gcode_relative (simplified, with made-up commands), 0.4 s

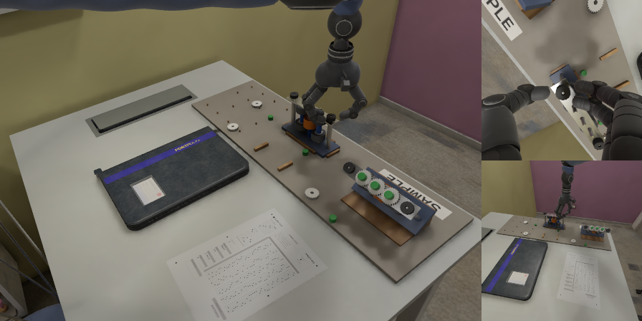R 629 -811 128, -1 1 -100, -25 97 2, 38, tips 0 -31 159, 15 29 160, -15 29 160. Base. Camera -230 -836 705, 72 25 -65, 27 -96 -7

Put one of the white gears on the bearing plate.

G91 G1 X-31.5 Y4.2 Z29.1 A0.0 B0.0 C5.5 S37.8
M100 (base) -0.1 0.0 -0.1
